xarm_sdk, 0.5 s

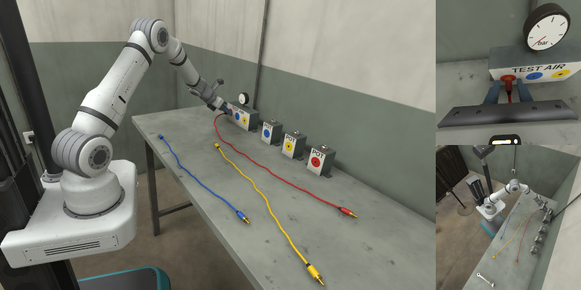R 614 501 55, 73 21 -64, 28 -96 0, 36. Base. Camera 242 -630 494, 25 85 -47, 97 -26 5
arm.set_servo_cartesian([614.4, 501.2, 54.8, -180.0, -49.9, 16.2])
arm.set_gripper_position(279)
base.move(0.0, 0.0, 0.0)

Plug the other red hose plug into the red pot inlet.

arm.set_servo_cartesian([597.5, 474.0, 84.2, -180.0, -49.9, 14.2])
arm.set_gripper_position(278)
base.move(0.2, 0.0, 0.0)
